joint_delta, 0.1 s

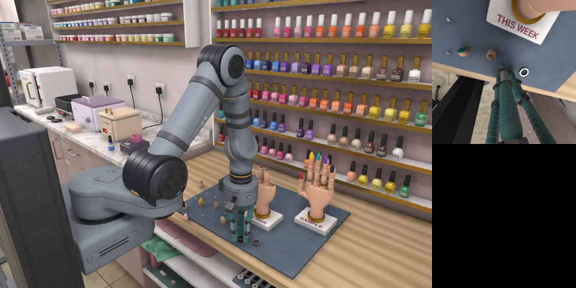R joints 69 -69 38 132 -3 11 -66, 398 -144 23, 0 0 -100, 90 -44 0, 21. Torso joints 761. Base. Camera -187 -622 620, 67 65 -36, 69 -72 -2

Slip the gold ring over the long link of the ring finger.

R496504476506495521494492 B500500500
